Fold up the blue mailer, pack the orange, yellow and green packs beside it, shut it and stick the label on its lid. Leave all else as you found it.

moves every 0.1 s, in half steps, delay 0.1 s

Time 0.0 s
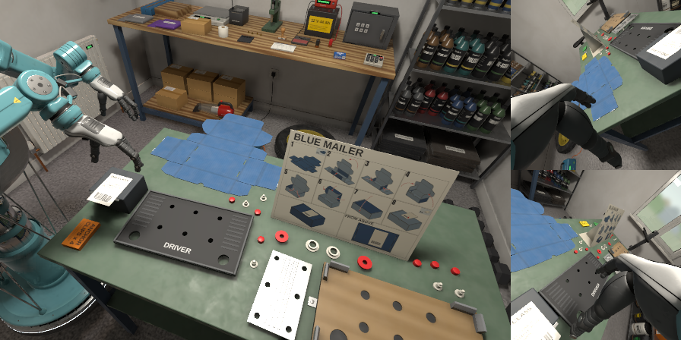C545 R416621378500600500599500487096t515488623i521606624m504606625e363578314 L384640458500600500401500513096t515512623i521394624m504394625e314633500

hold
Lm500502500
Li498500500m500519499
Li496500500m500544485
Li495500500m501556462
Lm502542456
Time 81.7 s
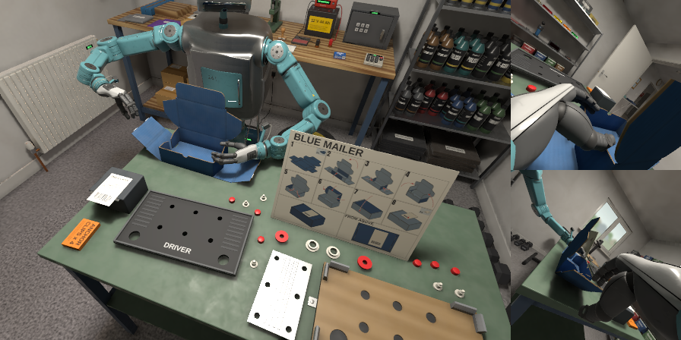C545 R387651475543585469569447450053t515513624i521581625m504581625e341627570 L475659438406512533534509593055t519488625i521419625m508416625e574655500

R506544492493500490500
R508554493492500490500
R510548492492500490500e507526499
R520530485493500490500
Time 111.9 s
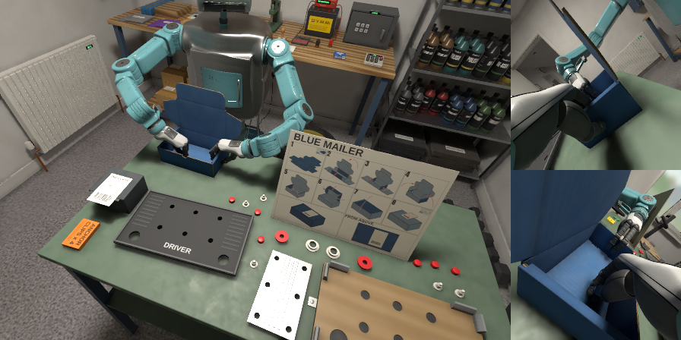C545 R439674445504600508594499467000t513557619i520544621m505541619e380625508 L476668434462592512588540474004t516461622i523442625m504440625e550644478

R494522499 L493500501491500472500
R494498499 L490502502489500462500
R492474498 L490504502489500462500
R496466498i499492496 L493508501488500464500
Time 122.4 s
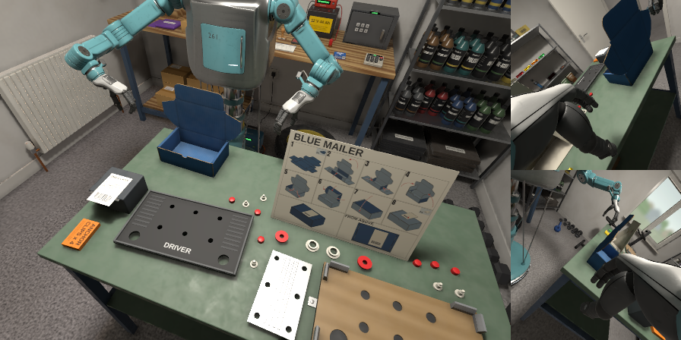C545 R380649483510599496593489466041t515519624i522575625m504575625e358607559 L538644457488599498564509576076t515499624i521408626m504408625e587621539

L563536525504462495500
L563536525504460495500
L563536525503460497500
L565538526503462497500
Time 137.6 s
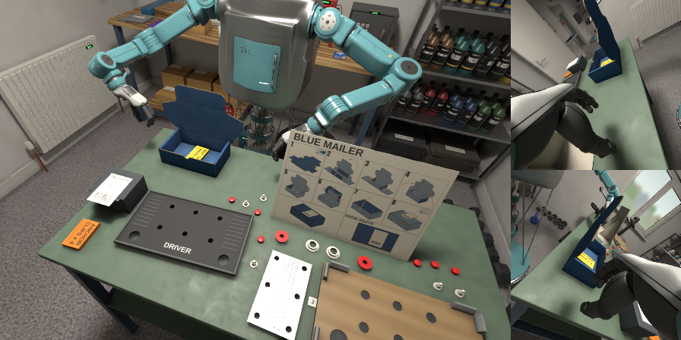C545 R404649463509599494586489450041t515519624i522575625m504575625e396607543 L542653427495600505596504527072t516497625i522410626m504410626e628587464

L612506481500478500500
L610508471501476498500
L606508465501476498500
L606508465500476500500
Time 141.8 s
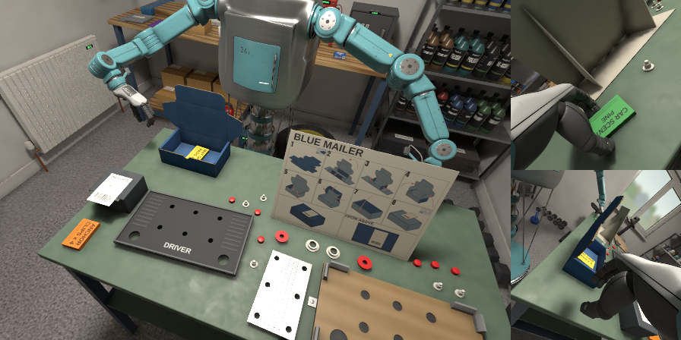C545 R404649463509599494586489450041t515519624i522575625m504575625e396607543 L632674391493600501555503584053t515492624i521423626m504425626e627589464

Lt500494500i500506500m500506500
Lt500494500i500506500m500506500
Lt500496500i500501499m500501499
Lt500492500i499503499m500501499
Lt500487500i499505499m500502499
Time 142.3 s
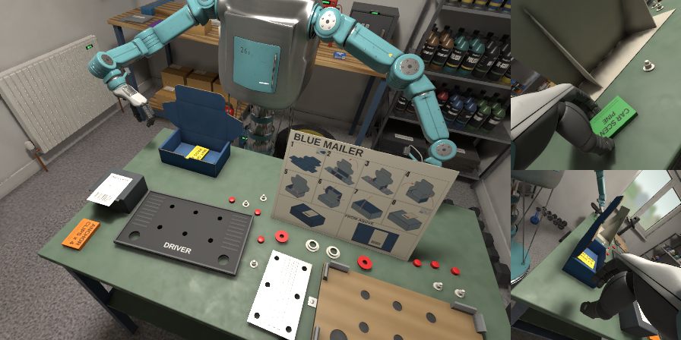C545 R404649463509599494586489450041t515519624i522575625m504575625e396607543 L631674391493600501555504584049t515492624i522427625m504428626e627589464

Lm500503499
Lt501487499i500507499m500504499
Lt501487499m500505499
hold
Lt500487499
L498496499
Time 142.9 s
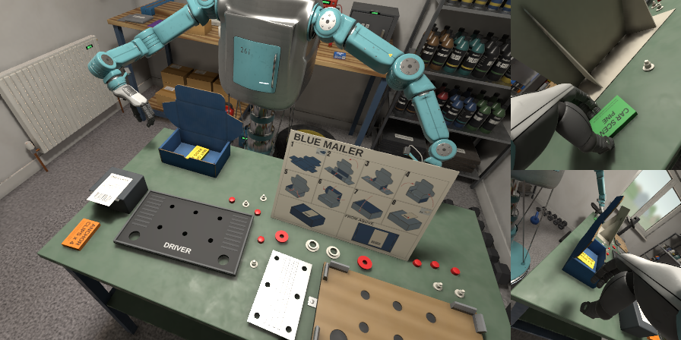C545 R404649463509599494586489450041t515519624i522575625m504575625e396607543 L632674391493600501555503584047t515490624i521428625m504429625e627589464

L498464499
L497432501
L484438515500504500500
L469466530500510500500
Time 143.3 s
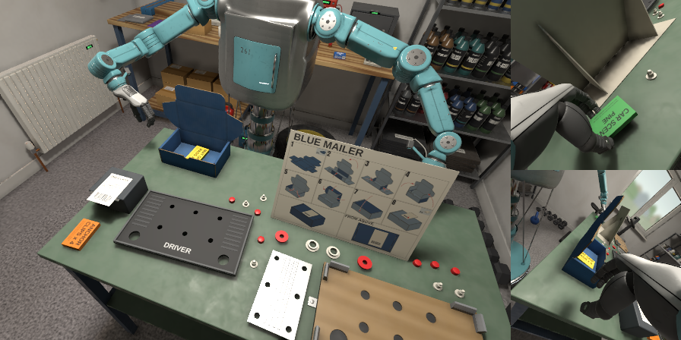C545 R404649463509599494586489450041t515519624i522575625m504575625e396607543 L630664392493600501556503583047t515490624i521428625m504429625e632580468

L461482537502512501500
L457484540502512501500
L443480553499516502500
L427478563499522502500e518458533
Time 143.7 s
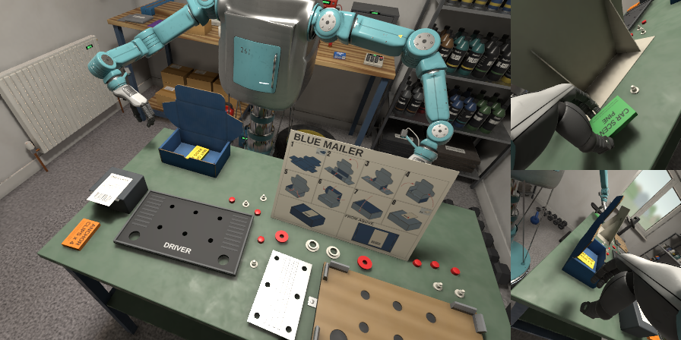C545 R404649463509599494586489450041t515519624i522575625m504575625e396607543 L620660401493600502564503577047t515490624i521428625m504429625e636569473

L411480556499524502500
L397486543502524501500
L393490537502524501500
L392490534502524501500
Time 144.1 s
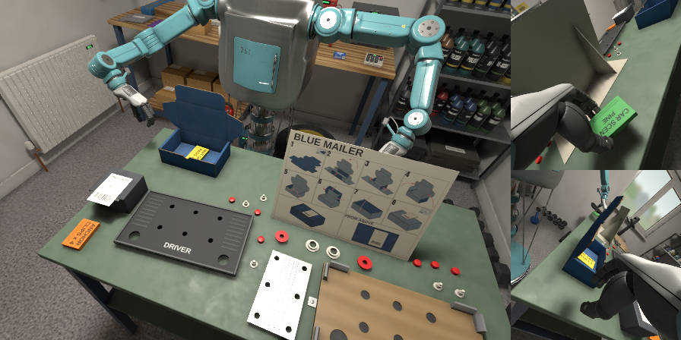C545 R404649463509599494586489450041t515519624i522575625m504575625e395607543 L600657411493600503576503565047t515490624i521428625m504429625e637564476

L394490535502522501500
L393490537500522500500
L393490537499524502500
L394490535501524503500
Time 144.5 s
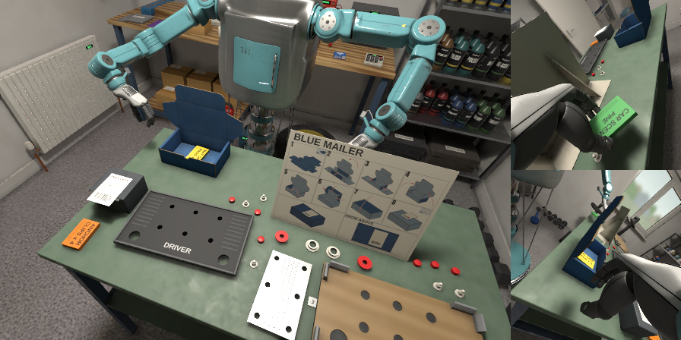C545 R404649463509599494586489450041t515519624i522575625m504575625e395607543 L577654419494600504586503551047t515490624i521428625m504429625e636565474

L394490535502524501500
L392490534500524500500
L391488527500522500500
L391488518500522500500
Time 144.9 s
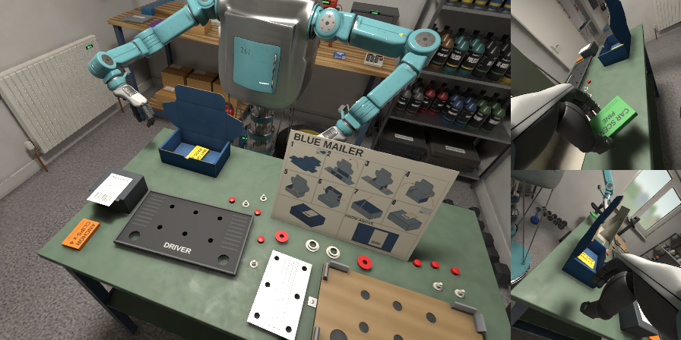C545 R404649463509599494586489450041t515519624i522575625m504575625e395607543 L554652426494600506594503535047t515490624i521428625m504429625e633576468

L391488507499522502500
L390488500499524502500
L388488499500524500500e424576445
L386486498500524500500e412564442
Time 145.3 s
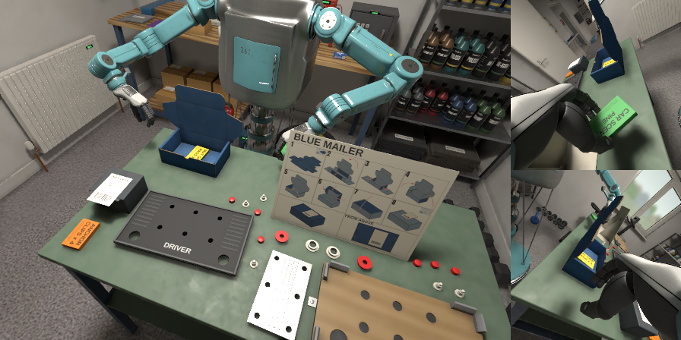C545 R404649463509599494586489450041t515519624i522575625m504575625e395607543 L530650426495600506598504519047t515490624i521428625m504429625e620594458

L388486499500522500500e404552445
L388488499500522500500
L388488499499522502500
L388490499499524502500
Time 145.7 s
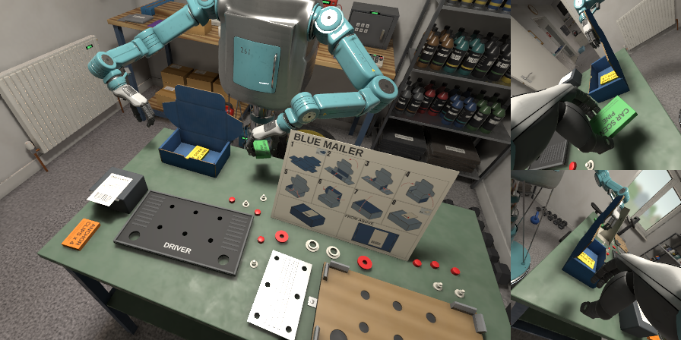C545 R404649463509599494586489450041t515519624i522575625m504575625e395607543 L506647426496600507600503502047t515490624i521428625m504429625e599604447

L387496501499524502500
L387504505500522500500
L388510508500522500500
L389512511499524502500
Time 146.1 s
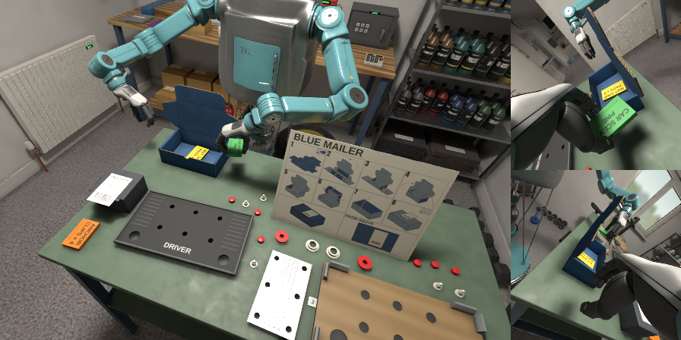C545 R404649463509599494586489450041t515519624i522575625m504575625e395607543 L483647427498600508599503485047t515490624i521428625m504429625e573607441

L392512523499524502500
L397512538497522501500
L399512548497522501500
L405510549500522500500
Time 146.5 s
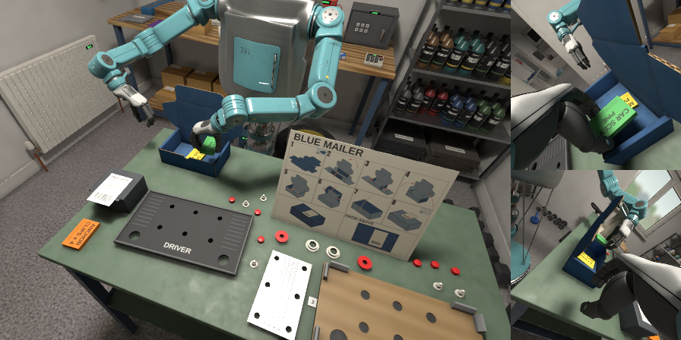C545 R404649463509599494586489450041t515519624i522575625m504575625e395607543 L460650433499600508595504468047t515490624i521428625m504429625e549606443

L432508537500516500500
L462504520499508502500
L486502507
hold
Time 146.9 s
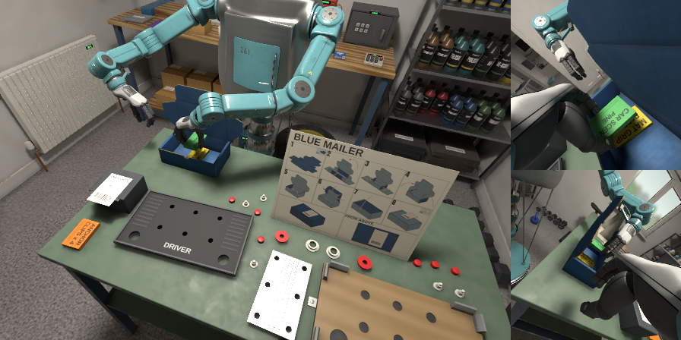C545 R404649463509599494586489450041t515519624i522575625m504575625e395607543 L450651439499600508592504460047t515490624i521428625m504429625e538605447

hold
hold
L502534505
L504568511
L503580508e492522518
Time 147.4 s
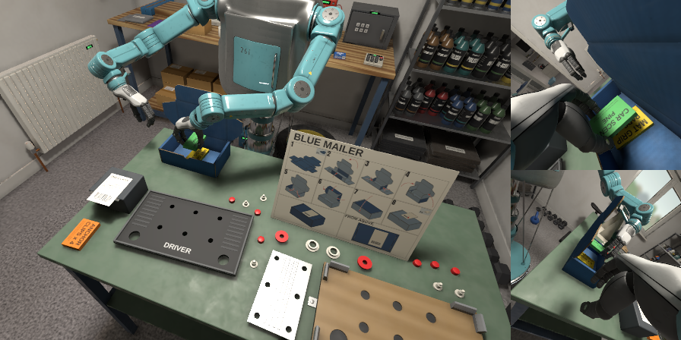C545 R404649463509599494586489450041t515519624i522575625m504575625e395607543 L450656439499600508592504460047t515490624i521428625m504429625e538608449

L501568503e488514516
L500546500e488512512
L500528500
L501512498
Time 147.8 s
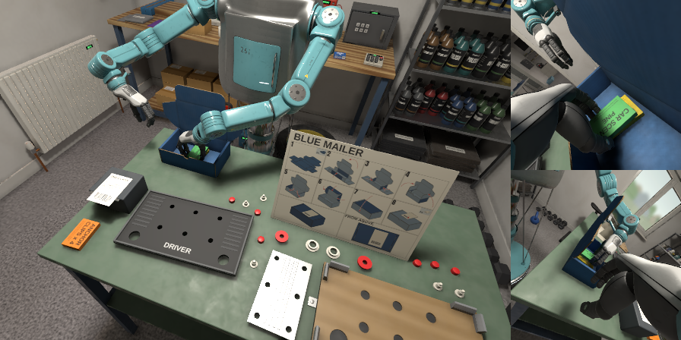C545 R404649463509599494586489450041t515519624i522575625m504575625e396607543 L450668440499600508592504460047t515490624i521428625m504429625e536610452

hold
hold
hold
Lt500494500i500504500m500502500
L500500500t500501500i500501500m500501500
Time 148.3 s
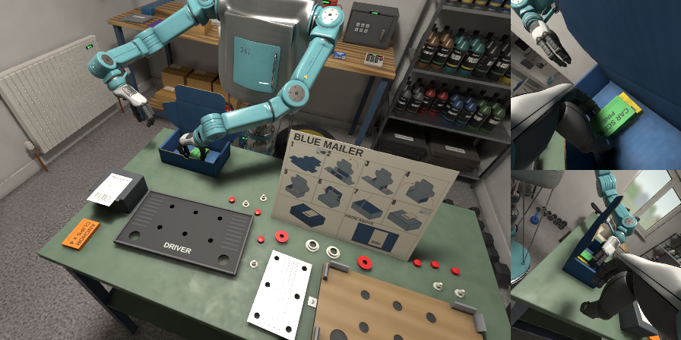C545 R404649463509599494586489450041t515519624i522575625m504575625e396607543 L451669440499600508592504460047t515490624i521427626m504428626e536610452

Li500499500m500499500
Lt500501500i500498500m500498500
Lt500501500i500497500m500497500
Lt500502500i500497500m500497500
Lt500506500i500490500m500489500
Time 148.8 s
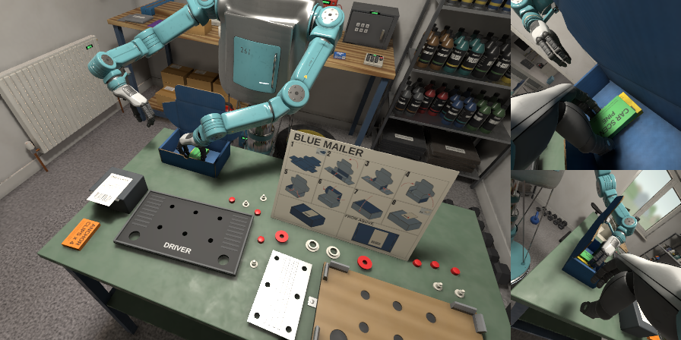C545 R404649463509599494586489450041t515519624i522575625m504575625e396607543 L451669440499600508592504460053t515493624i521424626m503425626e536610452

Lt500503500
Lt501500500
Lt500496500
Lt500496500
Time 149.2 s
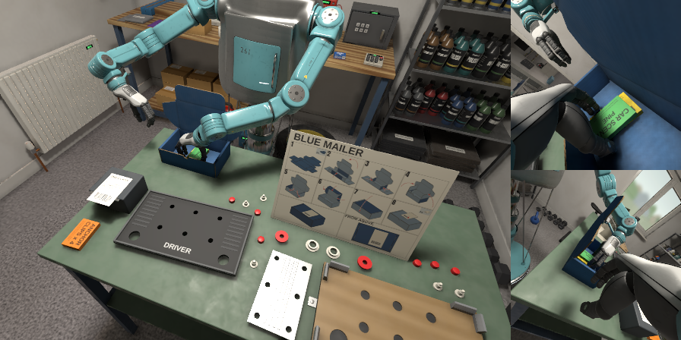C545 R404649463509599494586489450041t515519624i522575625m504575625e396607543 L451669440499600508592504460063t515493624i521415626m503416626e536610452

hold
hold
L500462500
L503424499
L512414497500496500500
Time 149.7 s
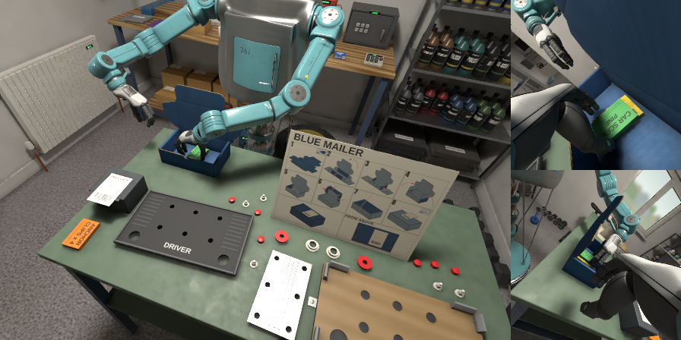C545 R404649463509599494586489450041t515519624i522575625m504575625e396607543 L451662440499600508592504460062t515492624i521415626m503416626e538608449

L528430491500492500500
L561454482499482502500
R506500496500498500500 L593476475498470504500
R534506478500492500500 L610490471497466505500
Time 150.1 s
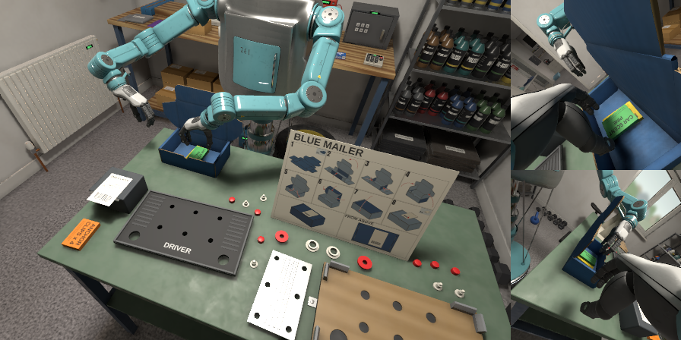C545 R404649463509599494586489450041t515519624i522575625m504575625e396607543 L463651436497600506596505473062t515492624i521415626m503415626e555609443

R561510458500484500500 L612492472497466505500e633506493
R574514448502480501500 L609492479498466504500
R576514449502480501500 L610492487498466504500
R568512458500482500500 L613492495497468505500
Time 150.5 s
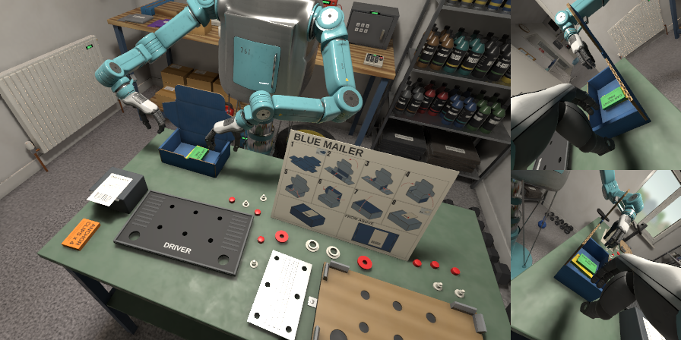C545 R419651454510599496592490462041t515519624i522575625m504575625e401610531 L486649432492600502600508498062t515492624i521415626m503415626e584609444

R552508469500486500500 L614492497497468505500
R528504482500492500500 L614494497497466505500
L609494497498466504500
L596494498498472504500
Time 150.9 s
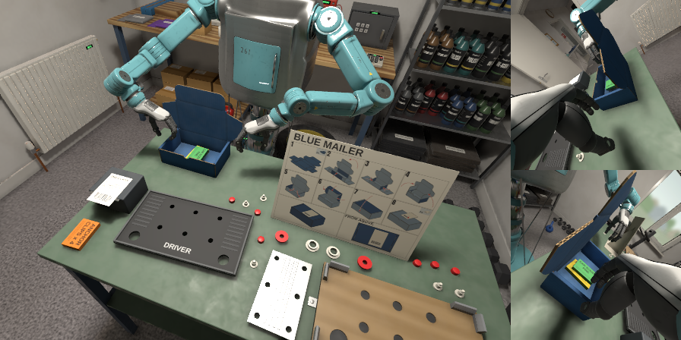C545 R426652449510599497594490468041t515519624i522575625m504575625e405610525 L510648431488599498597513523062t515492624i521415626m503415626e610604454

L576496498499478502500
L543498498499488502500
L513500500500496500500
hold
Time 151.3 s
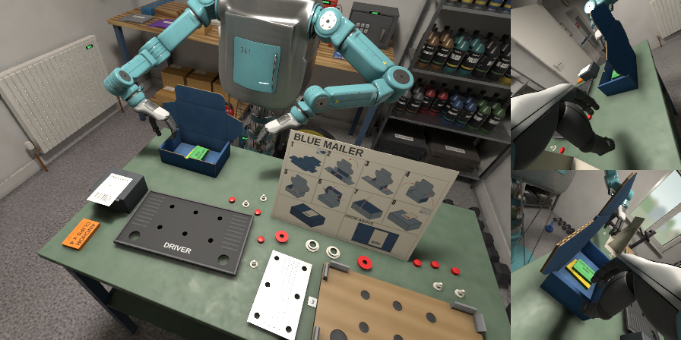C545 R426652449510599497594490468041t515519624i522575625m504575625e405610525 L521647431486599495593514532062t515492624i521415626m503415626e620598459

hold
R500530500t500504500i500497500m500498500
R500558500t500506500i500495500m500496500
R500566500t500506500i500495500m500496500
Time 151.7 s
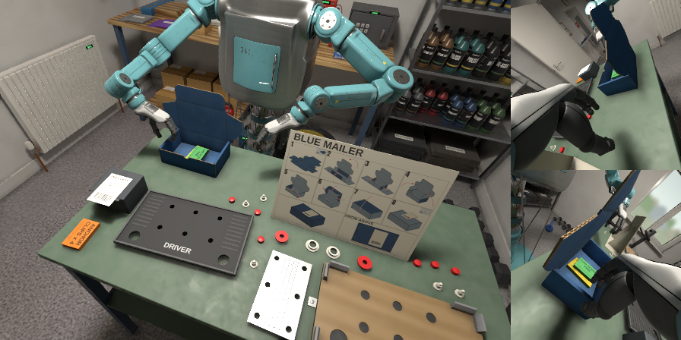C545 R426659450510599497594489468036t515522624i522573625m504573625e407612525 L520647431487599496594514532062t515492624i521415626m503415626e619598459

R500552500t500505500i500495500m500496500
R502532501t500504500i500495500m500496500
Rt500504500i500495500m500496500
Rt500504500i500495500m500496500
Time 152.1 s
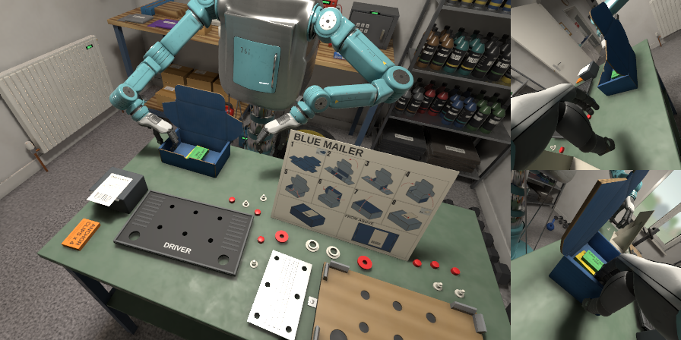C545 R426666450510599497594489468025t515527624i522566625m505568625e409614524 L520647431487599496594514532062t515492624i521415626m503415626e619598459

Rt500504500i500495500m500496500
Rt500504500i500495500m500496500
Rt500504500i500494500m500496500
Rt500504500i500494500m500496500
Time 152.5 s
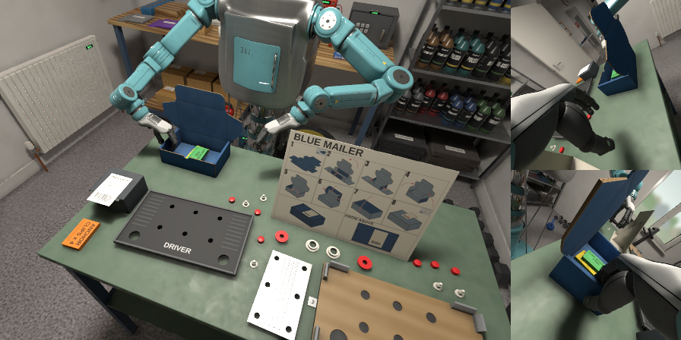C545 R426666450510599497594490468015t516532624i522560626m505563625e409614524 L520647431487599496594514532062t515492624i521415626m503415626e619598459

R499500502500502500500t500504500i500494500m500496500
R497500507500508500500t499504500i500494500m500496500
R493500515500516500500i499499499m500496500
R490500526500528500500t500500499m500496500
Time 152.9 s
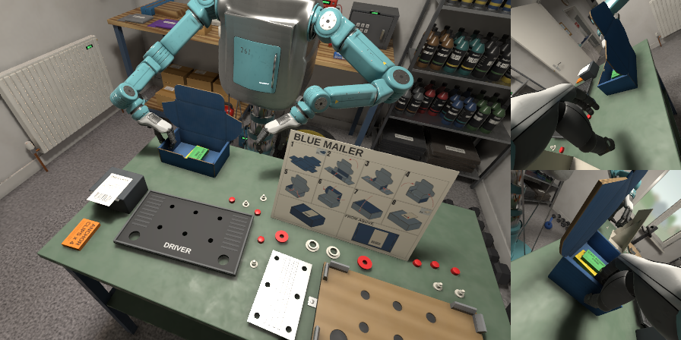C545 R425666451510599496592490463008t515534625i522556626m505559625e407615528 L520647431487599496594514532062t515492624i521415626m503415626e619598459

R489500534500536500500m500496500
R490498535500538500500t501507498i500494498m500499499
R491498533500540500500t502518495i500488497m500497498e478502576
R493500534498540499500t503527490i499483494m500494496
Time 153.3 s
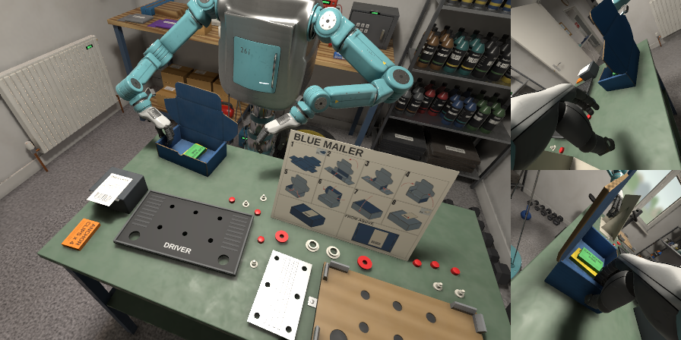C545 R423665458508600494578490439006t515535624i521555625m505558625e402617544 L520647431487599496594514532062t515492624i521415626m503415626e619598459

R496500533498540499500t504527489i498483493m500491496
R497500531500540500500i498483492m500490495
R497500530500540500500
R499500530500540500500
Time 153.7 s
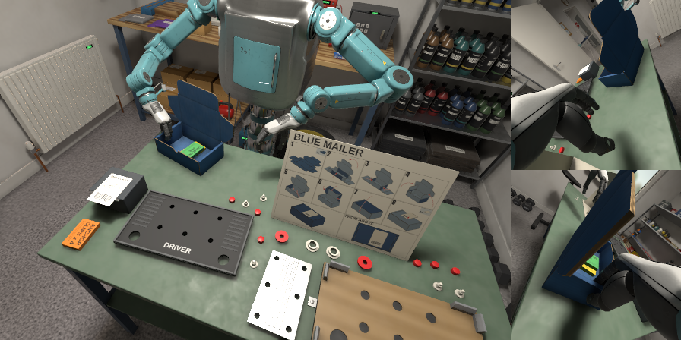C545 R422666465506599491557490419004t512536624i520553625m504559625e400617558 L520647431487599496594514532062t515492624i521415626m503415626e619598459

R501500531501540498500t507526489
R504500530501540498500
R506500529500540500500
R507500528500540500500
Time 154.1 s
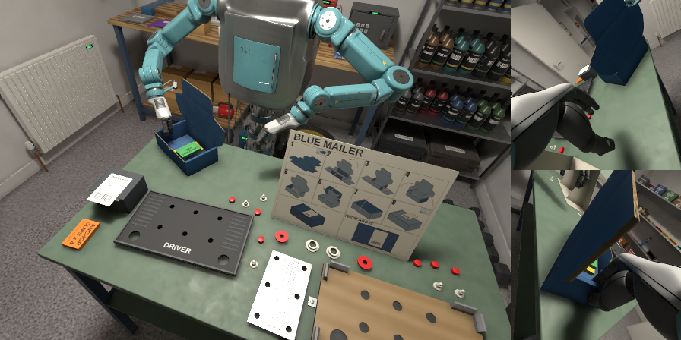C545 R422666471503599490531490406004t512536624i521553625m504559625e400616569 L520647431487599496594514532062t515492624i521415626m503415626e619598459

R509500524500540500500
R509500519500540500500
R510500518500540500500t508526489
R510502516500540500500
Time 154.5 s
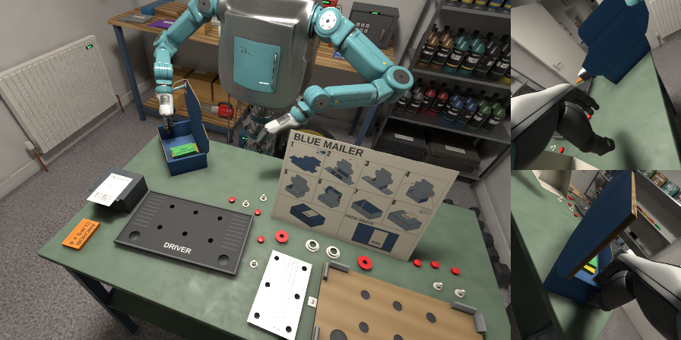C545 R424666476500599490503490401004t512536624i521553625m504559625e406621575 L520647431487599496594514532062t515492624i521415626m503415626e619598459

R511500514500540500500
R511500509500540500500
R512500508500540500500
R511500505500538500500
